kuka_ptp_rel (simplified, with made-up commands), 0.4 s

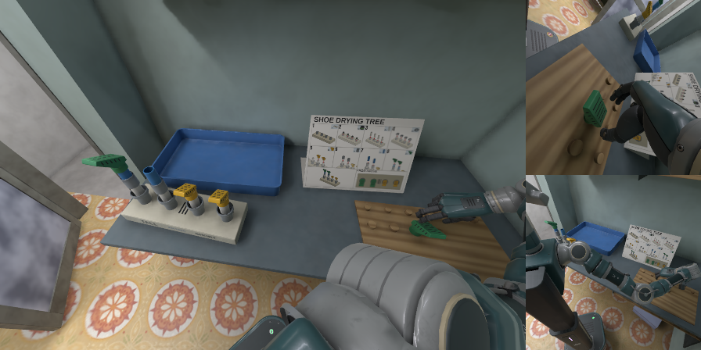R joints -50 43 86 59 91 -106 -122, 20 -674 922, 16 -14 -98, 69 72 1, 60, tips 15 9 125, 24 85 125, 6 84 125, -10 40 66, -21 39 59. Torso joints 756. Base. Head -37 48. Camera 111 -54 1476, 53 -40 -75, -60 -80 0

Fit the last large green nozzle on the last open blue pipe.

PTP_REL {A1 1.81, A2 -0.77, A3 -2.36, A4 -1.25, A5 -1.10, A6 1.68, A7 -1.97}
GRIP(60.0)
